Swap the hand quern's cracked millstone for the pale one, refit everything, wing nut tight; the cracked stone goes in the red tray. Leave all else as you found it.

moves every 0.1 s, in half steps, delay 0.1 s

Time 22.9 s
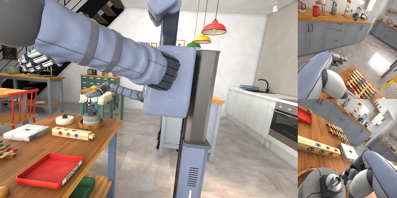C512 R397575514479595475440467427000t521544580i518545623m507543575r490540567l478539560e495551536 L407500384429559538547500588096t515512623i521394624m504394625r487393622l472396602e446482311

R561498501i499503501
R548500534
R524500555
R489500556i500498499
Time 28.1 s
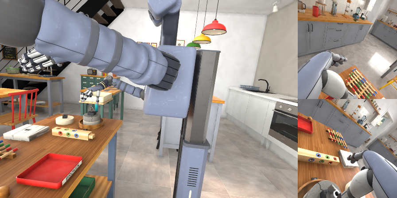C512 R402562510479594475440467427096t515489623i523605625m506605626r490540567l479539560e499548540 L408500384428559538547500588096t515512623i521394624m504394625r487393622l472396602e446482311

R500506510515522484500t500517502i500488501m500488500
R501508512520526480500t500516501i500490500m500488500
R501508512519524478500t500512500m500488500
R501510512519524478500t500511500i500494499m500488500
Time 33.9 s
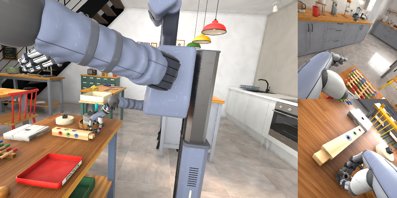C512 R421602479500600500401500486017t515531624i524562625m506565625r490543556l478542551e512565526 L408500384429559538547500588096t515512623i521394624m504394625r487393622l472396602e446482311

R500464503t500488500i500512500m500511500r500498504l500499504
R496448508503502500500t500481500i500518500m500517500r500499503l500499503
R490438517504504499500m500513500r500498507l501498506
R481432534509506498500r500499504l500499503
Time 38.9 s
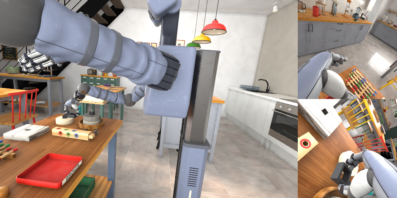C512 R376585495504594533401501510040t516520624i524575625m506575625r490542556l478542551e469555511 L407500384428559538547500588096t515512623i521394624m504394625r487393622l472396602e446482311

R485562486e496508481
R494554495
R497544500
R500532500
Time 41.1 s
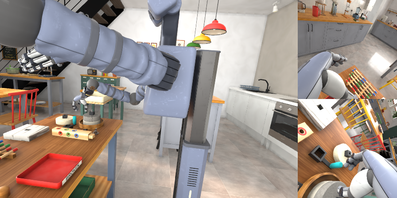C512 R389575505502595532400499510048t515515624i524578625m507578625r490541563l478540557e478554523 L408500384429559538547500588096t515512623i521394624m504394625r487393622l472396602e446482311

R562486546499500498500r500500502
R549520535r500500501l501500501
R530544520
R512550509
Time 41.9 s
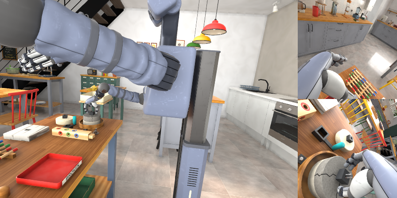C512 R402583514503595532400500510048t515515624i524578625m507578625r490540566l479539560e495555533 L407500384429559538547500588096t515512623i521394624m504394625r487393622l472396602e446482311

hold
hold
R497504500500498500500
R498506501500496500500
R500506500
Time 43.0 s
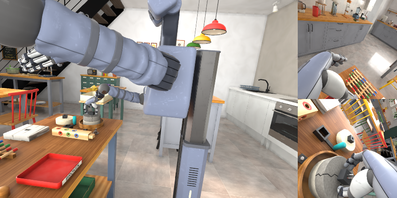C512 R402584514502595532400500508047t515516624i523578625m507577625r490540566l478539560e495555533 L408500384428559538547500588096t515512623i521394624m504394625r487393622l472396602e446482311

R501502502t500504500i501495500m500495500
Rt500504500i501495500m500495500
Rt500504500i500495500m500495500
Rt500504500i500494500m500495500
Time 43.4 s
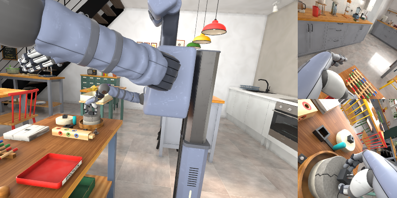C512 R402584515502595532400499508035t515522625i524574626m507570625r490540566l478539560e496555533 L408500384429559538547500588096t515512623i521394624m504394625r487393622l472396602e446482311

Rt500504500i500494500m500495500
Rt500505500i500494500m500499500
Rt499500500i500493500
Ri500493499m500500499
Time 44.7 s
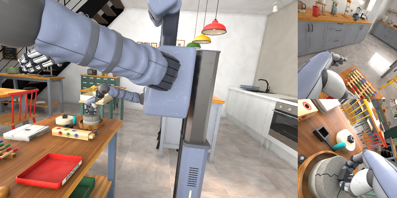C512 R402584515502595531400500508024t515527624i523566626m506566625r490540561l479540555e495555533 L407500384429559538547500588096t515512623i521394624m504394625r487393622l472396602e446482311

R501480502t504529489i499484495m499485494r500501497l500500498
R500472500t504533487i498482494m499484493l500501498
R502466499t503536485i497480493m499482492r500501498
R500460497r500501498l500501499
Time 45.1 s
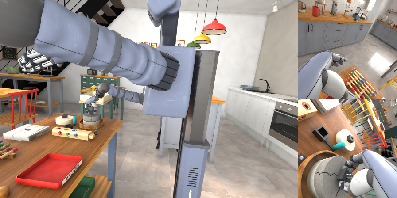C512 R402582515503595531400501508024t517527624i524567626m506566625r490541558l479540552e495554533 L407500384429559538547500588096t515512623i521394624m504394625r487393622l472396602e446482311

R500452497t502536485i498480493m500483492l500501499
R500448497r499501499
R502448499
R503448498
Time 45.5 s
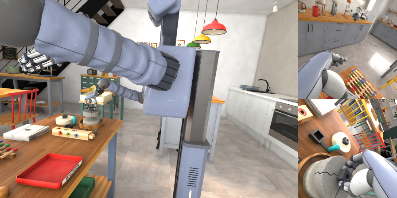C512 R402574515503595531400500508024t517527625i524567626m506566625r490542556l478541551e492552534 L407500384429559538547500588096t515512623i521394624m504394625r487393622l472396602e446482311

R502444496
R500442497
R501440492500498500500t501536484r500501499
R502434483500496500500
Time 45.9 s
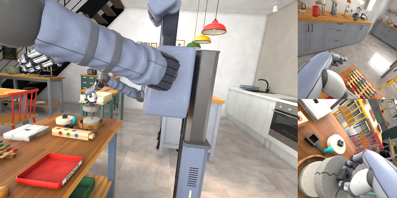C512 R402564515503595531400500508024t517527625i524566626m507566625r490542556l478542551e489549535 L407500384429559538547500588096t515512623i521394624m504394625r487393622l472396602e446482311

R506446458500490500500
R509470428500482500500
R509494403500474500500
R510506394500470500500
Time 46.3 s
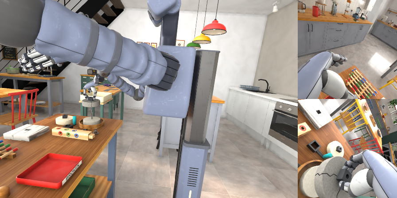C512 R403555507500595532400500500024t516527624i524566626m507566625r490543556l478542551e483548533 L407500384429559538547500588096t515512623i521394624m504394625r487393622l472396602e446482311

R509510393500470500500
R512512393500472500500
R510512394498472501500
R510512394498470501500
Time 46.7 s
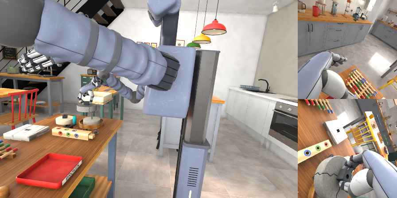C512 R404558484494595531402500479024t516527624i524566626m507566625r490543556l478542551e478552525 L407500384429559538547500588096t515512623i521394624m504394625r487393622l472396602e446482311

R510512394500470500500
R512512393500470500500
R512512393500472500500
R510512394500472500500
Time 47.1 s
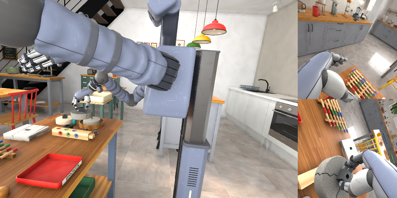C512 R406562462487595529409500458024t516527624i524566626m507566625r490543556l478542551e473556515 L407500384429559538547500588096t515512623i521394624m504394625r487393622l472396602e446482311

R512512396498470501500
R512512396497470500500t501535485e478504454
R512512396499470498500e475502451
R512510396500470500500e476502445
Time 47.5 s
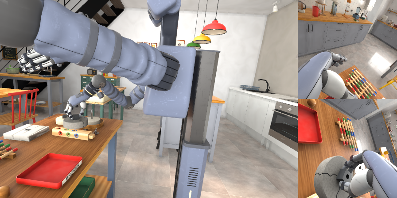C512 R407567439481595525420500440024t516527624i524566626m507566625r490543556l478542551e468558504 L407500384429559538547500588096t515512623i521394624m504394625r487393622l472396602e446482311

R510512394498472501500e479504443
R510510394498472501500
R511510399500472500500
R510510404500472500500
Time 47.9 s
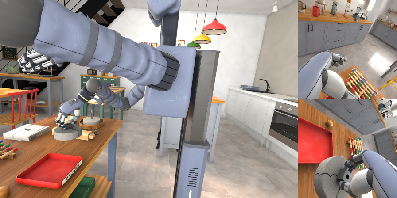C512 R409571417476595521435500424024t516527624i524566626m507566625r490543556l478542551e463558492 L407500384429559538547500588096t515512623i521394624m504394625r487393622l472396602e446482311

R511508412498474501500
R510506420498476501500
R508506431498480501500
R507504442498484501500e487488470
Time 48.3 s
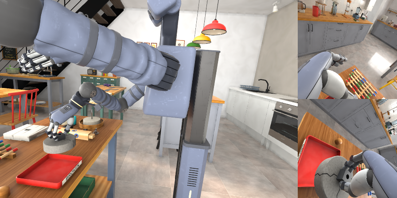C512 R411574397473595516451501413024t516527624i524566626m507566625r490543556l478542551e460557480 L407500384429559538547500588096t515512623i521394624m504394625r487393622l472396602e446482311

R507500452498486501500e480478483
R505498464500490500500e474470492
R505496476499494498500e479476498
Re488488501
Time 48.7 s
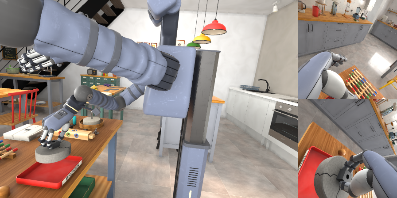C512 R411576386471595513460500408024t516527624i524566626m507566625r490543556l478542551e456553475 L407500384429559538547500588096t515512623i521394624m504394625r487393622l472396602e446482311

hold
hold
hold
hold
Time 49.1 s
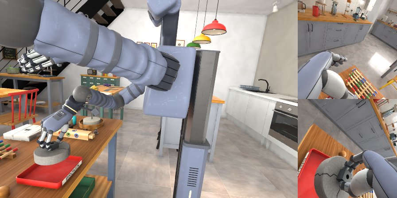C512 R411576385472595512461500408024t515527624i524566626m507566625r490543556l478542551e455552475 L407500384429559538547500588096t515512623i521394624m504394625r487393622l472396602e446482311

hold
hold
R503490500
hold
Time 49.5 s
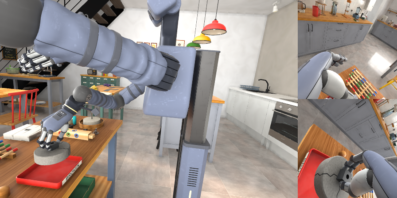C512 R411576385472595512461500408024t515527624i524566626m507566625r490543556l478542551e455552475 L407500384429559538547500588096t515512623i521394624m504394625r487393622l472396602e446482311

hold
hold
R498510501500500503500e496494511
R495530504501500504500e493490518
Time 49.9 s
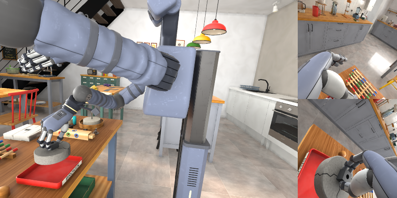C512 R411576385472595512461500408024t515527624i524566626m507566625r490543556l478542551e455552475 L407500384429559538547500588096t515512623i521394624m504394625r487393622l472396602e446482311

R495544506501500504500e499498516
R497544502501498504500
R501542502
R503534500
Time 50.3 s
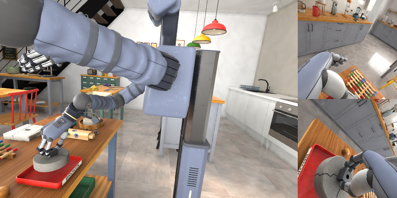C512 R410586386469594513462500408024t515527624i524566626m507566625r490543556l478542551e455552478 L407500384429559538547500588096t515512623i521394624m504394625r487393622l472396602e446482311

R504526499
R503516500
R503504500
hold
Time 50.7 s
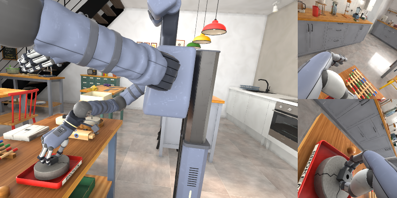C512 R410593386469594513462500408024t515527624i524566626m507566625r490543556l478542551e458554478 L407500384429559538547500588096t515512623i521394624m504394625r487393622l472396602e446482311

hold
Rm499482491
R502498499t501527490i498485495m499486493
Rt500510498i499495499m500495498
R501496502t500499500i500501500m500501500
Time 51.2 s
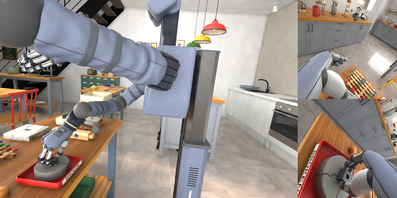C512 R410594386468594512462499408024t515527624i524566626m507566625r490543556l478542551e458555478 L407500384429559538547500588096t515512623i521394624m504394625r487393622l472396602e446482311

R501494502t500498500i500503500m500502500
R501490502t500498500i500504500m500503500
R502480503t500497500i500504500m500504500
R499466506500502500500t500491499i500508500m500509500r500498504l500499504
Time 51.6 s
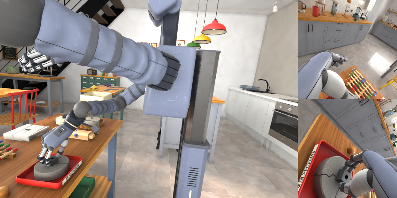C512 R410592386468594512462499408030t515524625i524569626m507568625r490543556l478542551e457554478 L408500384428559538547500588096t515512623i521394624m504394625r487393622l472396602e446482311

R492452519500504500500t500493500i500506500m499506500r500499504l500499503
R485446536502508499500t500496500r500498507l501498506
R473458560502512499500l500499503
R464476582500516500500t500501500r500500504l500500503
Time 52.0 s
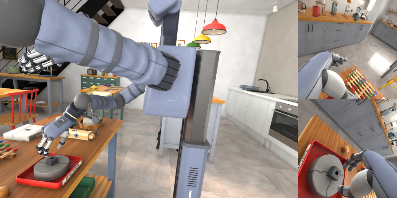C512 R408583390469594513459499409044t515517625i524576626m506576625r490541560l478540555e455551481 L408500384429559538547500588096t515512623i521394624m504394625r487393622l472396602e446482311

R458490594500518500500r500500502l500500502
R458496597500518500500r500500502e505488566
R457498595500518500500e508488564
R455498597500518500500r500500502l501500501
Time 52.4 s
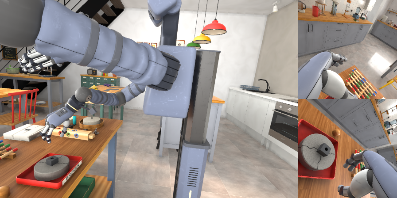C512 R400580409471594517448499415043t515518625i524576626m506576625r490541564l478540558e456549494 L408500384429559538547500588096t515512623i521394624m504394625r487393622l472396602e446482311

R458500597502518499500
R458500597502518499500
R457498595501518502500
R455498597501518502500
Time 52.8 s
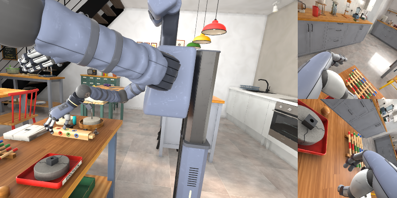C512 R391579429474594521437500422043t515518625i524576626m506576625r490541566l479539559e459547506 L408500384429559538547500588096t515512623i521394624m504394625r487393622l472396602e446482311

R455498597500518500500
R457500595500518500500
R457500595501518502500
R457498595501518502500
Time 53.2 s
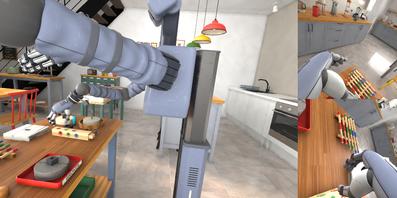C512 R382579450476594524427500431043t515518625i524576626m506576625r490541566l479540559e462545515 L408500384429559538547500588096t515512623i521394624m504394625r487393622l472396602e446482311

R457498595500518500500
R458498597500518500500e503478528
R458498597500518500500
R456498598501518502500
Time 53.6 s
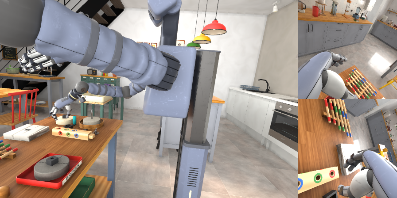C512 R372579471480594528419500442043t515518625i524576626m506576625r490541566l479540559e464541521 L408500384429559538547500588096t515512623i521394624m504394625r487393622l472396602e446482311

R457498595501518502500
R457498595503518500500
R459498591500518500500
R461498585500516500500
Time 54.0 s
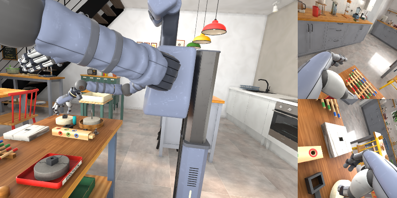C512 R363579492483594531412500453043t515518625i524576626m506576625r490541566l479540559e463538524 L408500384428559538547500588096t515512623i521394624m504394625r487393622l472396602e446482311

R465498577501514502500
R469498568501514502500
R473498558501512502500
R479500548500510500500
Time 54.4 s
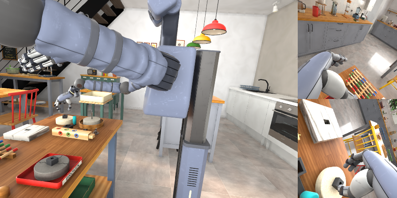C512 R355578509487594532407500463043t515518625i524576626m506576625r490541566l479540559e461534523 L408500384428559538547500588096t515512623i521394624m504394625r487393622l472396602e446482311

R482500539500506500500
R487500530501504502500
R492500516501504502500
hold
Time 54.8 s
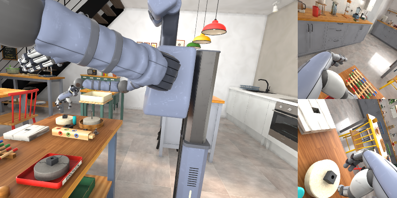C512 R352579518489594533405500468043t515518625i524576626m506576625r490541566l479540559e458532522 L407500384429559538547500588096t515512623i521394624m504394625r487393622l472396602e446482311

hold
hold
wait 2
R500502500
hold
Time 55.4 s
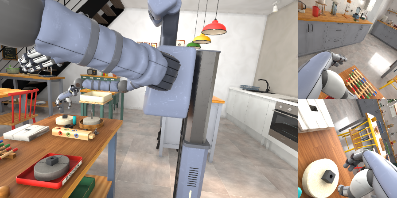C512 R351579519489594533405499469043t515518625i524576626m506576625r490541566l479540559e458532521 L408500384429559538547500588096t515512623i521394624m504394625r487393622l472396602e446482311

hold
hold
R502516499500498500500
R502534499
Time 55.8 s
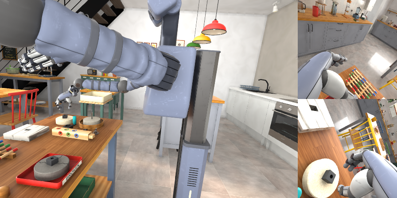C512 R351579518488594534405499469043t515518625i524576626m506576625r490541566l479540559e458532521 L408500384429559538547500588096t515512623i521394624m504394625r487393622l472396602e446482311

R502546499500498497500
R499548498
R499546498
R500540500
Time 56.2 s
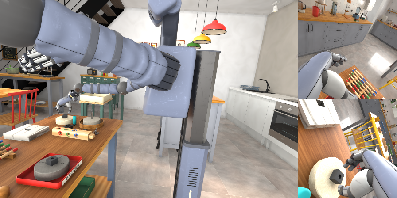C512 R351589518489594533405501468043t515518625i524576626m506576625r490541566l479540559e457535519 L407500384429559538547500588096t515512623i521394624m504394625r487393622l472396602e446482311

R500530500
R502524499
R501514502
hold
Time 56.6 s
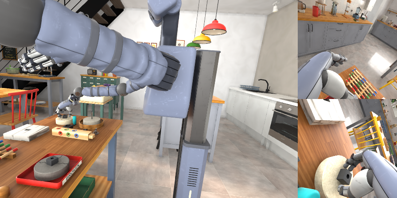C512 R351595518489594533405500468043t515518625i524576626m506576625r490541566l479540559e457537516 L408500384428559538547500588096t515512623i521394624m504394625r487393622l472396602e446482311

hold
Ri499500500
Rt500505500i500495500m500496500
Ri500494500m500495500
R501504502t500505500m500495500
Rt500505500i500493500m500495500
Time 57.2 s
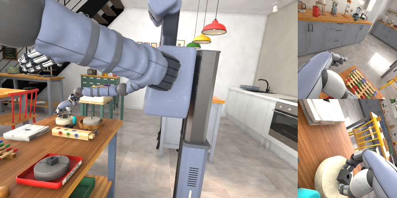C512 R351595518489594533405500468037t515521625i524574626m506573625r490541566l479540559e457537516 L408500384428559538547500588096t515512623i521394624m504394625r487393622l472396602e446482311

Rt500505500i500493500m500495500
Rt500505500i500493500m500495500
Rt499500500i500492499m500495500
Ri500492499m500500499
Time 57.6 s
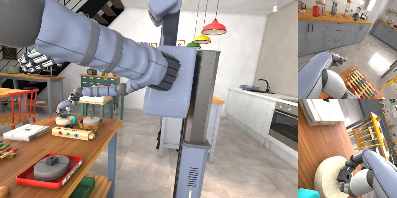C512 R351595518488594533405500468028t515525625i524568626m506568626r490541566l479540559e457537516 L408500384428559538547500588096t515512623i521394624m504394625r487393622l472396602e446482311

Rt500508498i500494498m500496498
Rt502524493i499489497m500490496r500500497l500500498
Rt504536487i497483494m499484494
Rt504538484i497480493m499483493r500500497l501500497
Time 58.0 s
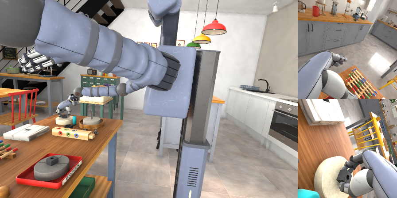C512 R351595518488594533405500468025t515525625i524566626m506566625r490541566l479540559e457537516 L408500384429559538547500588096t515512623i521394624m504394625r487393622l472396602e446482311

Rr500500497
R501500502r500500497l501501498
R501496502m500482493r500500497l500500498
R501490502r500500497l500500498
